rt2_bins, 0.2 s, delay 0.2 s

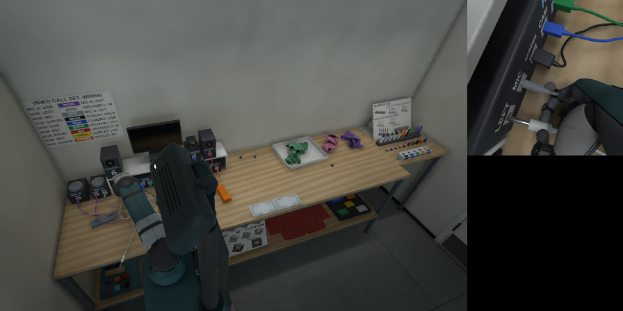R 291 -694 30, 64 -47 -60, -67 4 -74, 1, tips 16 34 107, 23 56 109, 6 45 63. Base. Camera 6 494 1282, -27 -70 -66, -94 34 3

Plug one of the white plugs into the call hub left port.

0 127 130 129 128 129 128 255 128 128 128 128 128 128 128 128 128 128 128 128
